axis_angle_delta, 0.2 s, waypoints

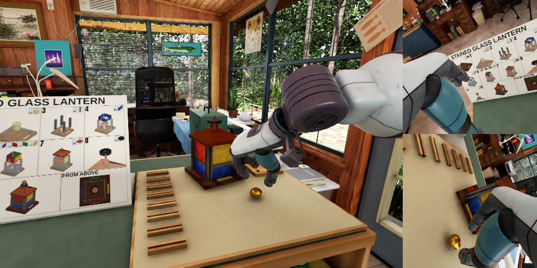R 634 -366 73, 14 -44 -89, 96 28 2, 23, tips 21 28 153, 22 89 155, 9 54 93. L 740 171 348, 0 0 -100, -100 0 0, 119, tips 22 14 152, 30 -130 154, 6 -130 154. Base. Camera 319 20 311, 79 -55 -26, -57 -82 0

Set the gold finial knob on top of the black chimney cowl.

right position: 0.0 0.0 0.0; rotation: -0.84 -0.03 -0.55 6.0; thumb: 0.0 0.0 -0.1; index: 0.0 0.0 -0.1; middle: -0.1 0.0 0.0
left position: 0.0 0.0 0.0
base: 0.0 0.0 0.0
